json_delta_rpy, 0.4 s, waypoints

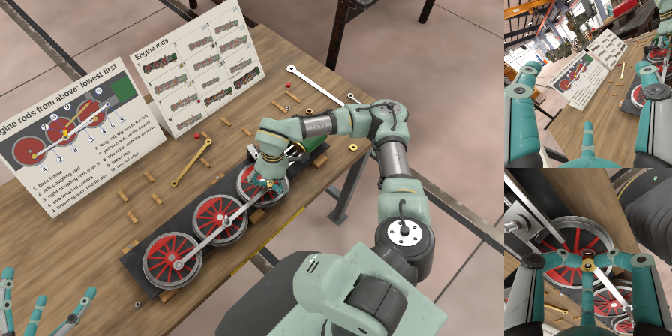R 429 -268 72, 0 0 -100, -44 90 1, 20, tips 0 -18 132, 16 9 132, -15 8 132. L 459 307 315, 68 -73 -7, -74 -68 -1, 142, tips 0 82 147, 71 -41 147, -71 -41 147. Base. Camera 38 170 1071, 39 -37 -84, -69 -73 0

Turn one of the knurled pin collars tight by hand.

{"right": {"position": {"x": -0.8, "y": -0.2, "z": -0.2}, "rotation": {"roll": -0.1, "pitch": 0.0, "yaw": -17.1}, "grip": 0.17, "thumb": {"thumb_x": 0.0, "thumb_y": -2.7, "thumb_z": 0.1}, "index": {"index_x": 2.6, "index_y": 1.5, "index_z": 0.2}, "middle": {"middle_x": -1.9, "middle_y": 1.2, "middle_z": 0.3}}, "left": {"position": {"x": 0.1, "y": 0.0, "z": -0.1}, "rotation": {"roll": 0.1, "pitch": 0.1, "yaw": 0.0}}, "base": {"forward": 0.2, "left": -0.2, "turn_left": 0.0}}
